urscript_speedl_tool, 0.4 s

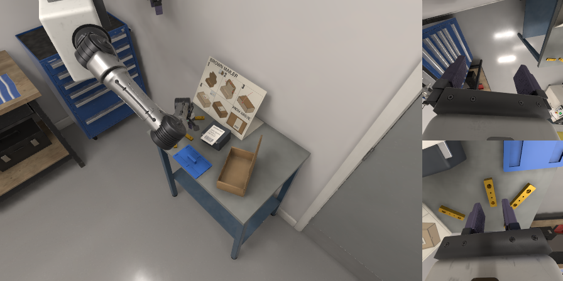R -142 1017 861, 0 100 0, -66 0 -75, 36. L -320 675 1481, 0 100 0, 39 0 -92, 94. Base. Camera 1949, -1 79 61, 100 1 0

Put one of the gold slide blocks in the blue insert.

speedl(in_tool([-0.011, -0.007, -0.004, 0.00, 0.00, 0.00]), a=5) # right
rq_move(158) # right
speedl(in_tool([0.000, 0.000, 0.000, 0.00, 0.00, 0.00]), a=5) # left
rq_move(0) # left
set_base([0.000, 0.000, 0.000])
